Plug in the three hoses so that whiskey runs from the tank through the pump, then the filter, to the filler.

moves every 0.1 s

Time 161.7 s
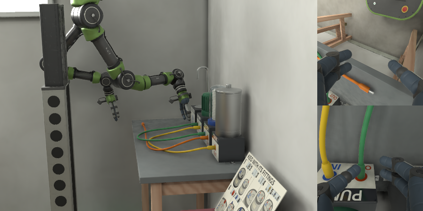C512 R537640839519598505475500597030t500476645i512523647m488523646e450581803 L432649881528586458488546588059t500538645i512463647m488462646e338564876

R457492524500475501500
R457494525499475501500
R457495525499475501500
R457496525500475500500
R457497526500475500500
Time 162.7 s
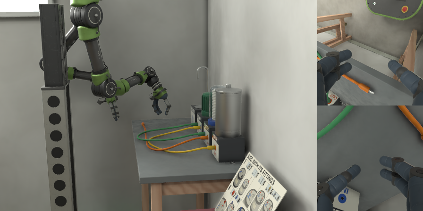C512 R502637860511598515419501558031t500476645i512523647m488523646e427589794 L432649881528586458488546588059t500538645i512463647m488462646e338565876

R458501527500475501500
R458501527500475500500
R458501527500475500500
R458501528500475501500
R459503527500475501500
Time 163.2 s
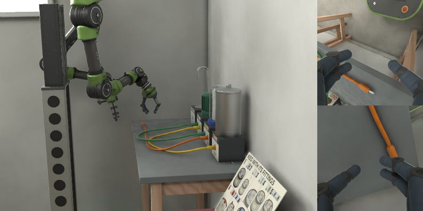C512 R485638871505598517404501526031t500476645i512523647m488523646e422590792 L432649881528586458488546588059t500538645i512463647m488462646e338565876

R465508523500476501500
R472513518500477501500
R482517511500481501500
R489517506501485500500
R495513502501491500500
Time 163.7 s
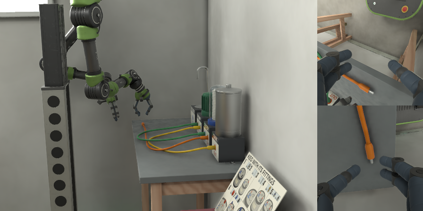C512 R472643879498599517400499493031t500476645i512523647m488523646e420591790 L432649882528586458488546588059t500538645i512463647m488462646e338565876

hold
hold
hold
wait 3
R501499499
R501500500
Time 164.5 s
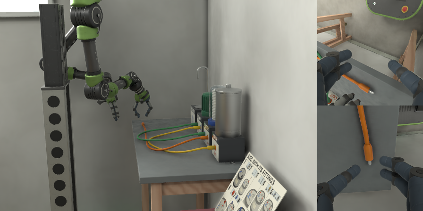C512 R472645879498598517401500489031t500476645i512523647m488523646e419591789 L432649882528586458488546588059t500538645i512463647m488462646e338565876

R501500500
hold
hold
R501508498500499500500
R501518497
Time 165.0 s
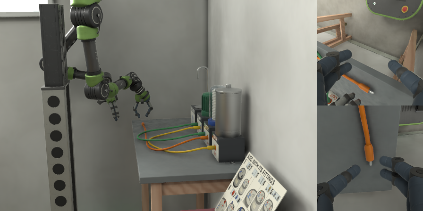C512 R473646879498599517401500489031t500476645i512523647m488523646e419591790 L432649882528586458488546588059t500538645i512463647m488462646e338565876

R501529497
R501533498
R501530498
R500523499
R500514499
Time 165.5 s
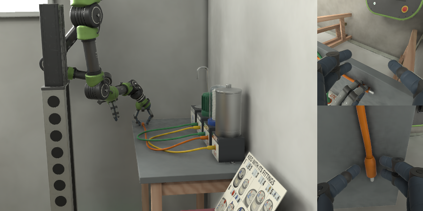C512 R473657879498599517401499489031t500476645i512523647m488523646e420591790 L432649882528586458488546588059t500538645i512463647m488462646e338565876

hold
hold
hold
Rt500503500i500496500m500497500
Rt500504500i500495500m500496500
hold
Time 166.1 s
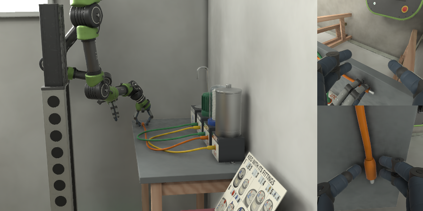C512 R473658879497599517401499489027t500478645i512522647m488521646e420591790 L432649881528586458488546588059t500538645i512463647m488462646e338565876

Rt500504500i500495500m500496500
Rt500504500i500495500m500496500
Ri500495500m500496500
Rt500504500i500495500m500496500
Rt500504500i500495500m500496500
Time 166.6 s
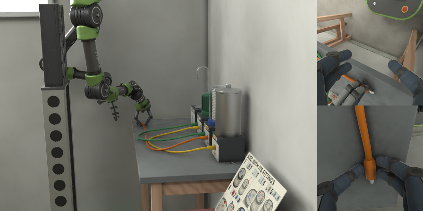C512 R473658879497599517401499489017t500483645i512517647m488516646e420591790 L432649881528586458488546588059t500538645i512463647m488462646e338565876

Rt500501500i500495500m500501500
Ri500499500m500499500
Rt500511496i500491497m500491497
Rt500522489i500483493m500482493
R500500499t500529483i500476489m500476489
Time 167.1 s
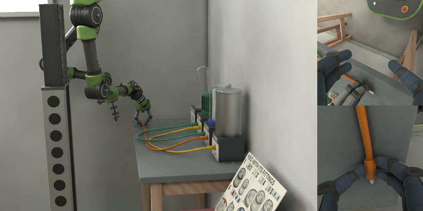C512 R473658879497599517401499489013t500486644i512516646m488515646e420591790 L432649881528586458488546588059t500538645i512463647m488462646e338565876

R501492499
R503484499500502500500t500526486i500475489
R512479499502507502500t500520490i500479490m500480491
R522479499503514503500t500516493i500481492m500483493
R531481500504520505500
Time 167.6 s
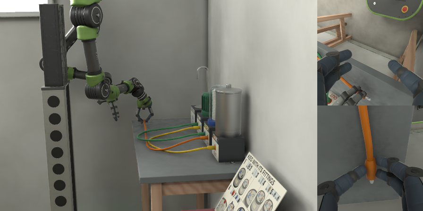C512 R476653879497598519400498495011t500487643i512516647m488515646e421591791 L432649881528586458488546588059t500538645i512463647m488462646e338565876

R536483500504523505500
R538485500504524505500
R538486499504524505500
R538486499505524505500
R538486499505525505500
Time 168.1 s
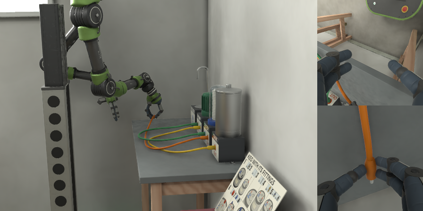C512 R491647879497597526404490527012t500487644i512516647m488515646e428588798 L432649882528586458488546588059t500538645i512463647m488462646e338565876

R537486499505525506500
R536487499504525506500
R536488498504525506500
R535489498504525505500
R533490497505524505500
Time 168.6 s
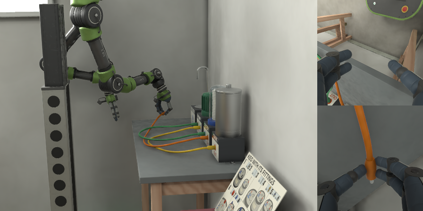C512 R506642879499595532421480557012t500487644i512516647m488515646e437585805 L432649882528586458488546588059t500538645i512463647m488462646e338565876

R532491496505524505500
R529493494505524505500
R528494493504525505500
R526496491504525505500
R524498491504525506500
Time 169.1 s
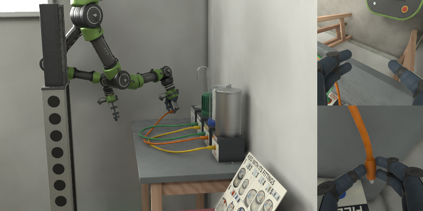C512 R518639878504592538446470579012t500487644i512516647m488515646e446580809 L432649882528586458488546588059t500538645i512463647m488462646e338565876

R522501490505524506500
R521505490505524505500
R519512490505524505500
R516518492504523505500
R512521494503519504500
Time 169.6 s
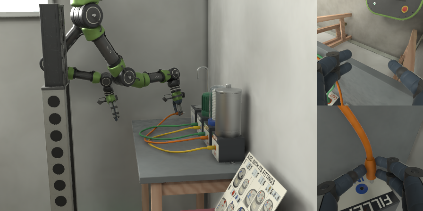C512 R526642875510590541474462589012t500487644i512516647m488515646e452576811 L432649882528586458488546588059t500538645i512463647m488462646e338565876

R508521497503515503500
R505514499502509502500
R502508499
R500502499
hold
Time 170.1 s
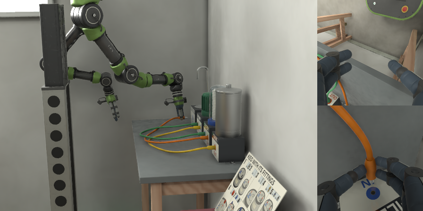C512 R530648874513590542491459591012t500487644i512516647m488515646e456574812 L432649882528586458488546588059t500538645i512463647m488462646e338565876

hold
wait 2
Rt500516493i500481491m500482492
hold
hold
R507499500500499498500
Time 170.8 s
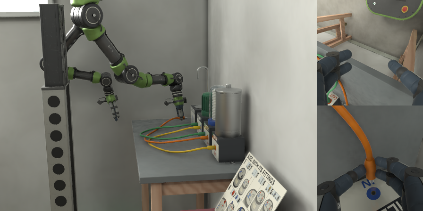C512 R530648874513590542491459591012t500486644i512515646m488514646e456574812 L432649882528586458488546588059t500538645i512463647m488462646e338565876

R515499500500498497500
R520499501500498497500
R521499501
R519498501
R515498500
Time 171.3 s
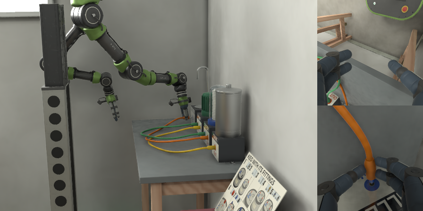C512 R538648875515589542488459590012t500486644i512515646m488514646e461570815 L432649882528586458488546588059t500538645i512463647m488462646e338565876

R509499500500500499500
R504499499
hold
Rt500520491i500479491m500481491
Rt500523489i500477489m500478490
Rt500525487i500475488m500476488
R502499499
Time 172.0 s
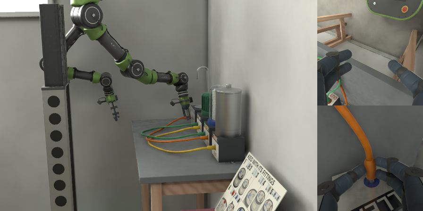C512 R539648875515589542488459591011t500486644i512515646m488514646e463568816 L432649882528586458488546588059t500538645i512463647m488462646e338565876

R505498500
R509498500
R512498500
R515498500
R514499500
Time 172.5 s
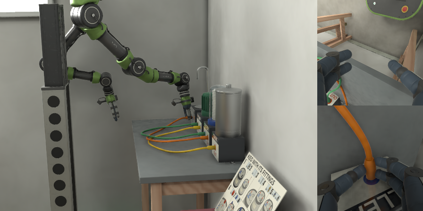C512 R541648875515590542487460591011t500486644i512515646m488514646e466565817 L432649882528586458488546588059t500538645i512463647m488462646e338565876

R514498501
Rt500527485i500477490m500478490
R510499500
hold
R507498500
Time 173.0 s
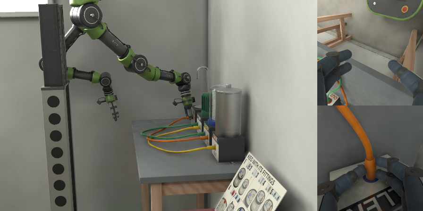C512 R542648875514590542487460591011t500487644i512516646m488514646e468562819 L431649882528586458488546588059t500538645i512463647m488462646e338565876

R503498500
R500498499
R498498499
R497498499
hold
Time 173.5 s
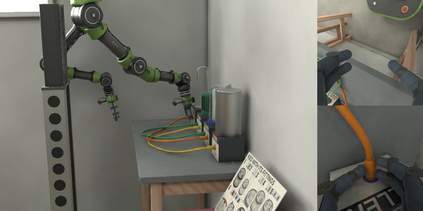C512 R542648875515589542488459591011t500487644i512515646m488514646e466565817 L432649882528586458488546588059t500538645i512463647m488462646e338565876

hold
Rt500524487i500478490m500479490
Rt500520491i500482493m500483493
Rt500523488i500480491m500481491
Rt500525486i500478490m500478490
Rt500527485i500477489m500477489
Rt500521489i500482492m500483492
Rt500507497i500494498m500494498
Rt500499500i500501500m500501500
R499498499t500498500i500502500m500502500
Rt500497500i500503500m500503500
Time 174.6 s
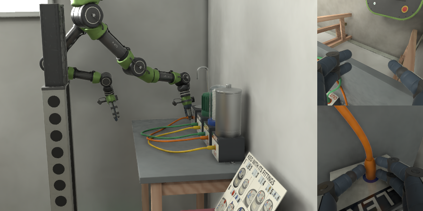C512 R542648875516589542488459591015t500484644i512517647m488516646e466565817 L432649882528586458488546588059t500538645i512463647m488462646e338564876

Rt500497500i500504500m500504500
R499498499t500486501i500512500m500513500
R497493499t500479501i500519500m500520500
R493487499
R484479498
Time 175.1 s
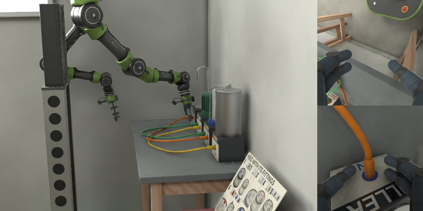C512 R541646875516589542488459591051t500466645i512533647m488533647e465566817 L432649882528586458488546588059t500538645i512463647m488462646e338564876

R474474497
R462472496m500502500
R452473495
R447475495
R449476495
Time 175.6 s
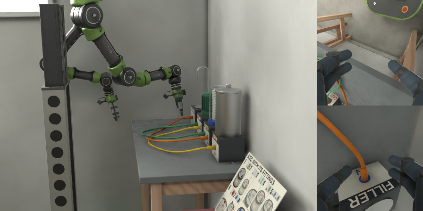C512 R527636874516589542488459591059t500462645i512537647m488537646e451578809 L432649882528586458488546588059t500538645i512463647m488462646e338564876

R458481496
R468486497
R481492498
R490496499
R496498499
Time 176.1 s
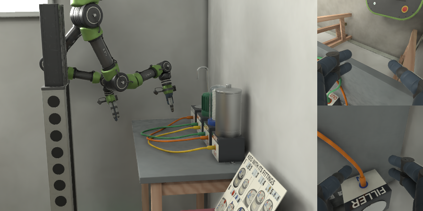C512 R515631873516589542488459591059t500462645i512537647m488537646e443583805 L432649882528586458488546588059t500538645i512463647m488462646e338565876

hold
hold
hold
hold
hold
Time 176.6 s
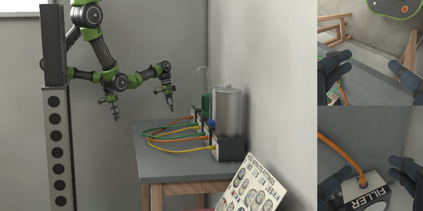C512 R515631873516589542488459591059t500462645i512537647m488537646e442583805 L432649882528586458488546588059t500538645i512463647m488462646e338565876

hold
hold
hold
hold
hold
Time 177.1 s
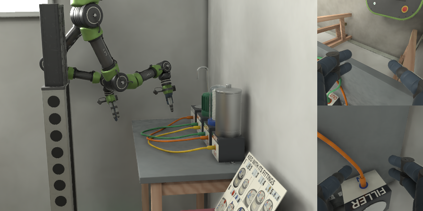C512 R515631873516589542488459591059t500462645i512537647m488537646e442583805 L432649882528586458488546588059t500538645i512463647m488462646e338565876

done
